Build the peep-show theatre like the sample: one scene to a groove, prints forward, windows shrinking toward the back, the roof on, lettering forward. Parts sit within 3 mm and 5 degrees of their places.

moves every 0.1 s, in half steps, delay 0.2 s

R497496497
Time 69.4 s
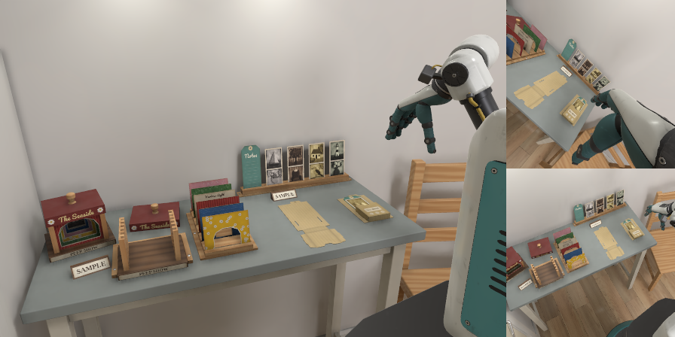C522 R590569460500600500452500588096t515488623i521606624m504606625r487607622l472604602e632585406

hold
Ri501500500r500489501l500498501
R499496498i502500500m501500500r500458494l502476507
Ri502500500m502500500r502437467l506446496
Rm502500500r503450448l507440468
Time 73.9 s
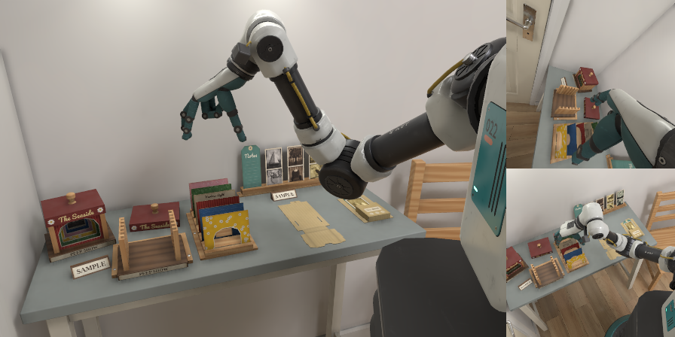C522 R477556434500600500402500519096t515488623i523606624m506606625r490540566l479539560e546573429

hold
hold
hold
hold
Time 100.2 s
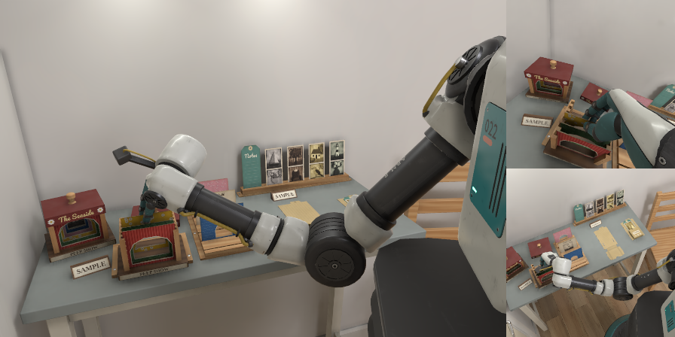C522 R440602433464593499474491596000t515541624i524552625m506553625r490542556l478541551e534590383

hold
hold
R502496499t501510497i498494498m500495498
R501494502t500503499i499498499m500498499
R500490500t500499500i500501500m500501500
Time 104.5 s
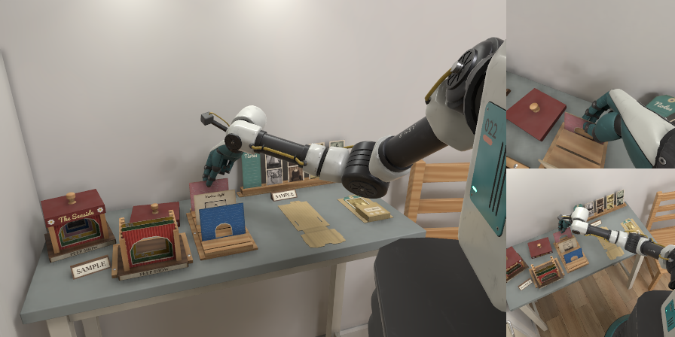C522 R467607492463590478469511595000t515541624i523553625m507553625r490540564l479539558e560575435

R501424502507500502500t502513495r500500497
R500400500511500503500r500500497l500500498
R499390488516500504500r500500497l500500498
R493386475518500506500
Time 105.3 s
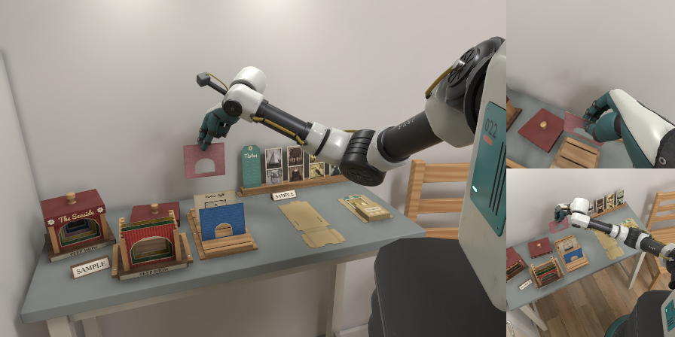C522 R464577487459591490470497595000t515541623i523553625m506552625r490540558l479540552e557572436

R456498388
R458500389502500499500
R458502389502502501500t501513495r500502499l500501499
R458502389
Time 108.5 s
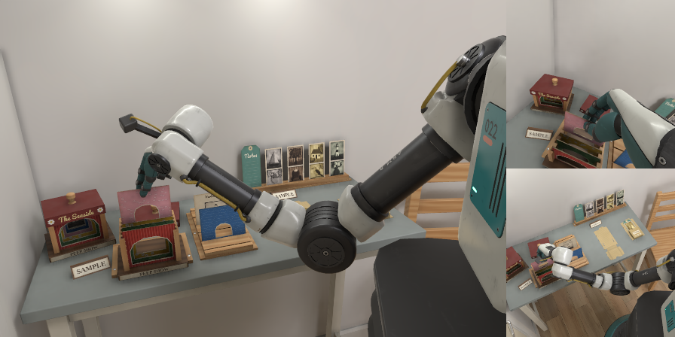C522 R439590437459591497468489594000t515541623i523553625m506552625r490543556l478542551e533588389

R501544498
R501528498
R501512498502500499500
hold
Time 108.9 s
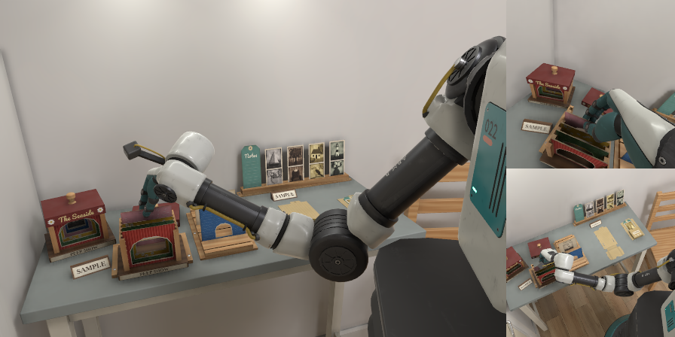C522 R439601437459591497468489594000t515541623i523553625m507552625r490543556l478542551e537591388

hold
hold
R502496499t500507498i500497499m499496498
R501494502t499500500i500499500m500499500
R500490500t500498500i500502500m500502500
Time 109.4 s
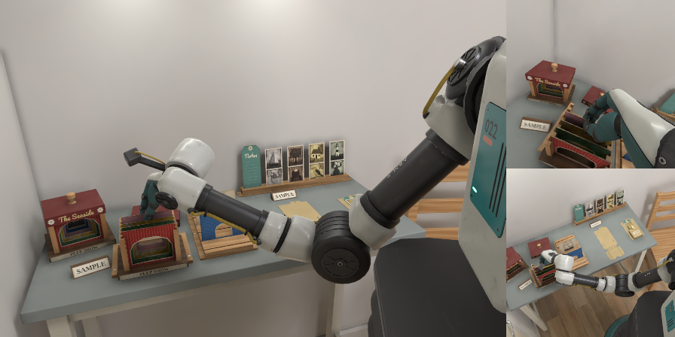C522 R439603437459591497468489594000t515541624i523553625m507552625r490543556l478542551e537591388

R502482499t500497500i500503500m500504500
R508464500498500501500
R519450507498500499500i500502500
R547456523493500498500i500502500m500503500r500498504l500498503
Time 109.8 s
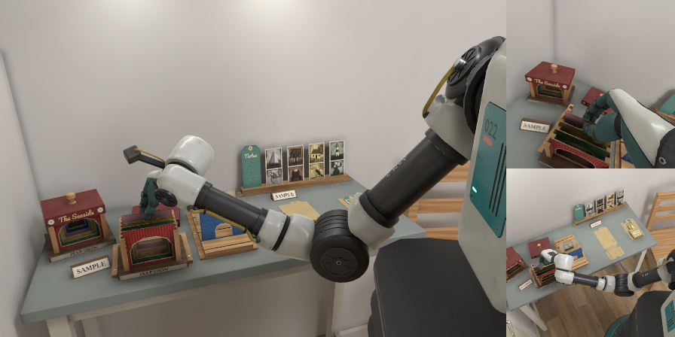C522 R440600438459591497468489594003t515537624i524556625m507556625r490543556l478542551e536591388

R580472537489502497500t500499500i500502500r500499503
R602488548486502493500r500498507l501498506
R605492551486500493500t500498500r500500504l501500504
R605494551486500493500r500500504l500500502
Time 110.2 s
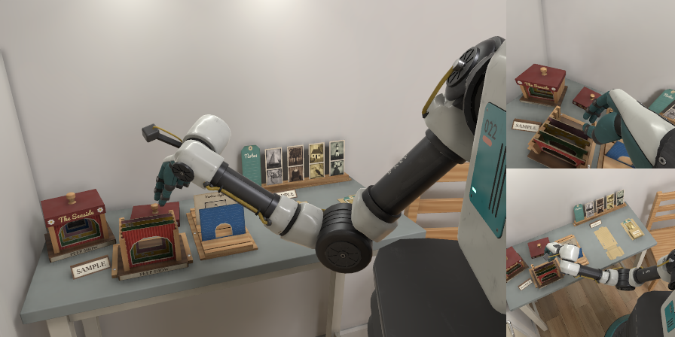C522 R450594443461592492469495595006t515537624i524558625m507558625r490542559l478540553e540591395

R604498547486500493500r500500502l500500502
R595512539486502493500r500500502
R582528530488500495500r500500502
R553544513l501500501
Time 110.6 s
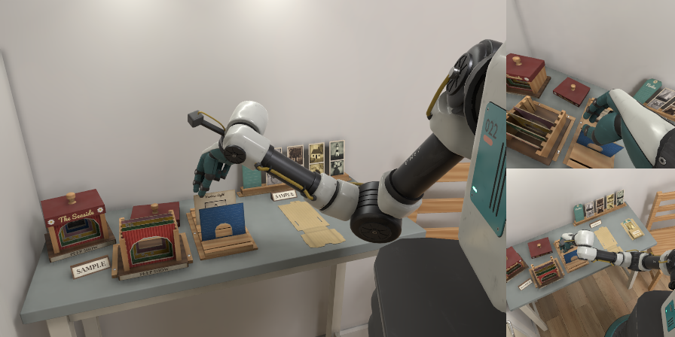C522 R473595454465592483469506595008t515535624i524558625m507559625r490541564l478540558e567589422

R524550498r500499501
R503546489
R499534490l500499501
R498518494
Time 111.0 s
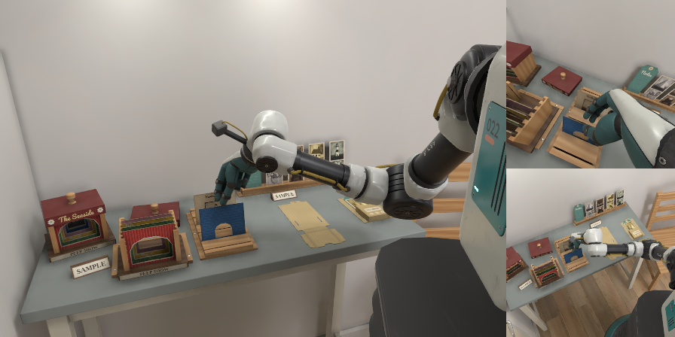C522 R480604455466592480469510595008t515535624i524558625m507559625r490540566l479540559e579587427

hold
hold
hold
hold
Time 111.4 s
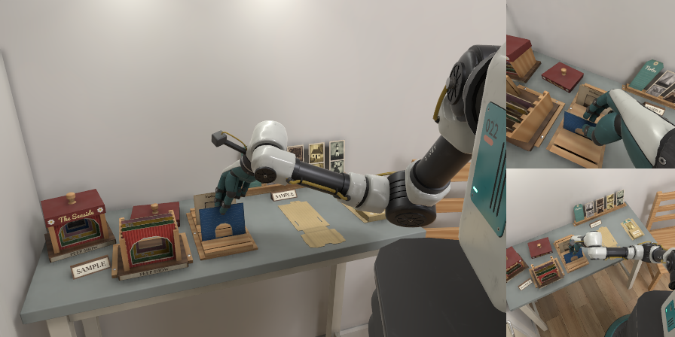C522 R480607454466592480469509595008t515535624i524558625m507559625r490540566l479539560e580588425

hold
hold
hold
R497496497
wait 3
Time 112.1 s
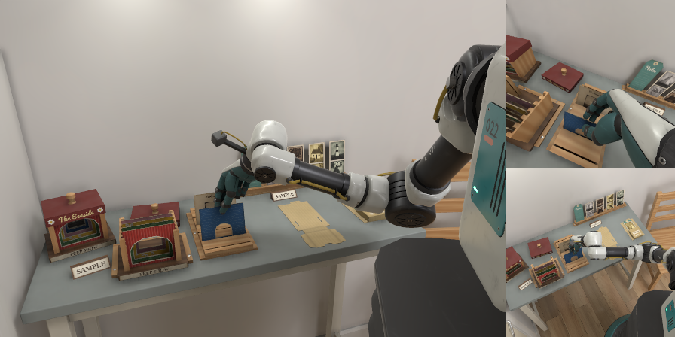C522 R480607454466592480469509595008t515535624i524558625m507559625r490540566l479539560e579588424

Rt500503500i500495500m500496500
hold
Rt500503501i500495500m500495501
Rt500503501i500496500m500495501
Rt500504500m500496500
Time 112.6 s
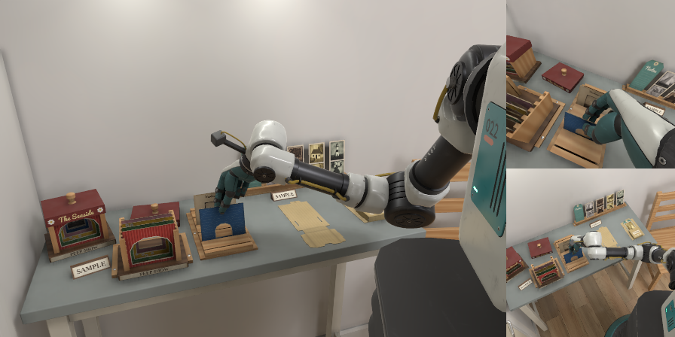C522 R480607454466592480469509595002t515537624i524554626m507555625r490540566l479539560e579588424

Rt500502499m499498499
Rt501508497i499496498m499497497r500500499l500501499
R500490500t501513495i498493497m499494496r500500497l501500497
R500478500t502517494i498493497m500493497l501500497
R499456502t502516494r500500497l501501497
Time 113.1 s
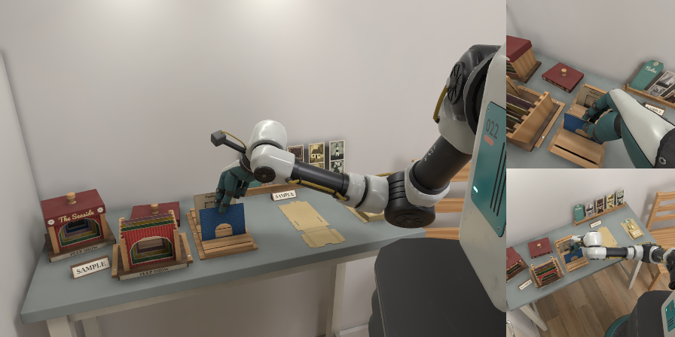C522 R480607454466592480469509595000t515539624i524552626m506552625r490540565l478539559e579588425

R499434502504500501500i498492497m499493497r500500497l501501497
R501408502511500503500r500500497
R497390497516500504500r500500497l500500498
R480388489516500506500
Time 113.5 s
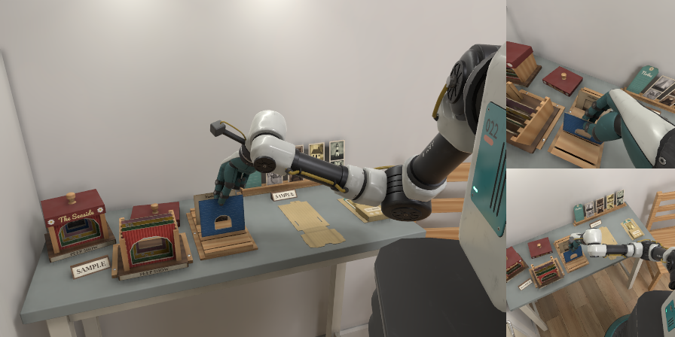C522 R479598455466592481469508595000t515540624i524551625m506552625r490540561l479540555e577584430

R458400482516502504500r500501497l500500498
R426436472511502503500
R403470464507502502500
R390496459504502501500t501515494r499501499l500501499
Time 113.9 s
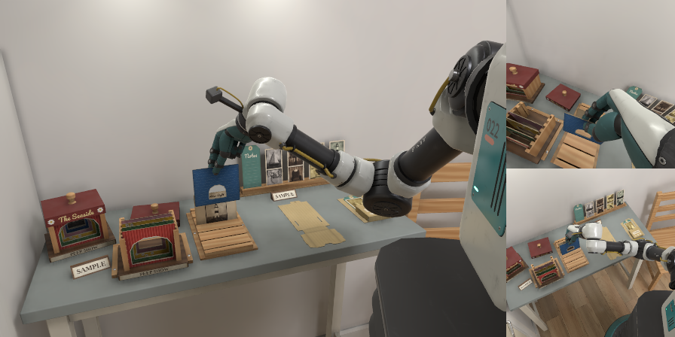C522 R474577454462592492470496595000t515540624i524551625m506552625r490540558l479540553e558586421

R387502458
R392508458502502501500
R400510460502502501500r500501499l500501499
R426512470
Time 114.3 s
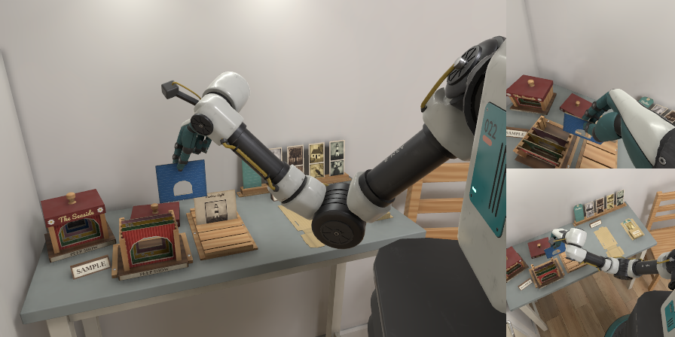C522 R453577446462592494471494595000t515540624i524551625m506552625r490541557l479541552e533585400

R451508480
R478504489
hold
hold
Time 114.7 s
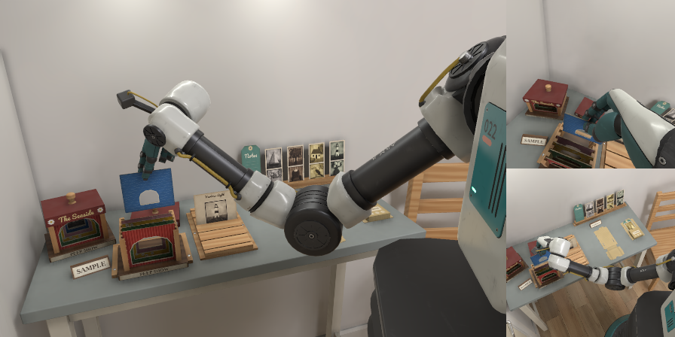C522 R439579441462592495472493596000t515540624i524551625m506552625r490542556l478542551e526581393

hold
hold
hold
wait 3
R504496499
